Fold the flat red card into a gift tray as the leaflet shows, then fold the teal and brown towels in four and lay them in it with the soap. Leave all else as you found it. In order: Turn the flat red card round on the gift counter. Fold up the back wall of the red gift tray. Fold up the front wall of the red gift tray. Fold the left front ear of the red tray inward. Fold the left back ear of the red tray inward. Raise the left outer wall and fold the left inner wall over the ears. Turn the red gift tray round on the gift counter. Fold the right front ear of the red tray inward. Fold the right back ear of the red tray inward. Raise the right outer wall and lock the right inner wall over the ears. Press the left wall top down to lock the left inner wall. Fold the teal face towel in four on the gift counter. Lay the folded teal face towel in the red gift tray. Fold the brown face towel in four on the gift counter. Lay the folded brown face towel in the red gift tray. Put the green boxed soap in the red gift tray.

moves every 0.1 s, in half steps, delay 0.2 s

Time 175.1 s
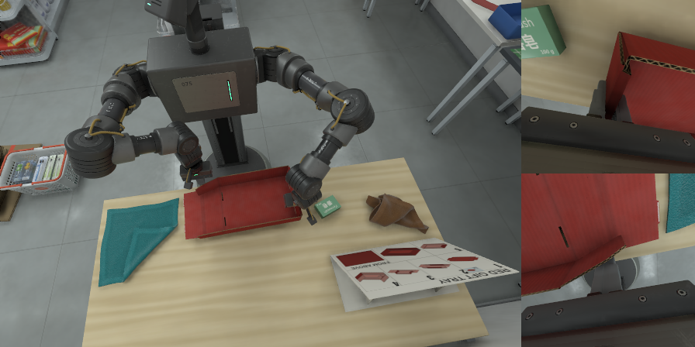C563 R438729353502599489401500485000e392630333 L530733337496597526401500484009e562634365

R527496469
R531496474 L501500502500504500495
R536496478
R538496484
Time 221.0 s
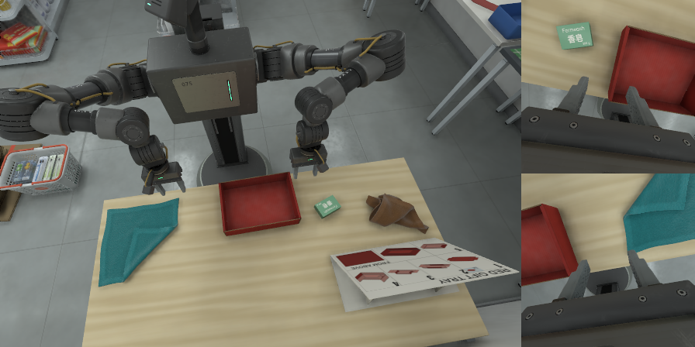C563 R419697335504599485401501485060e359607346 L536697349502599485401500486060e582612395

hold
R500500500
hold
hold
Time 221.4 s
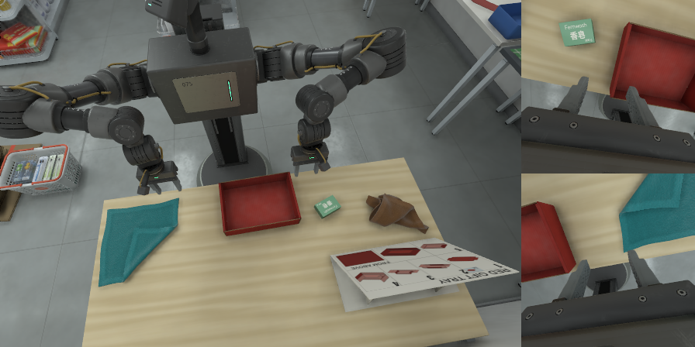C563 R418696335503599487401501485060e357607347 L537696350502599486401500486060e582612396

R497500500
hold
hold
hold
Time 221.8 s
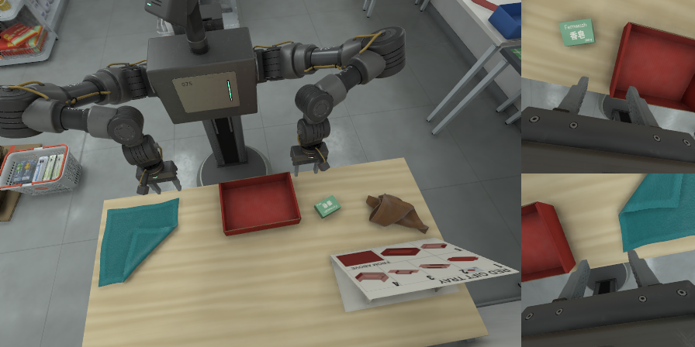C563 R417696335503599487401501485060e357607347 L537696350502599486401500486060e581612396

B500500502
B500500507
B500500515
B500500523
R504498502 B500500530
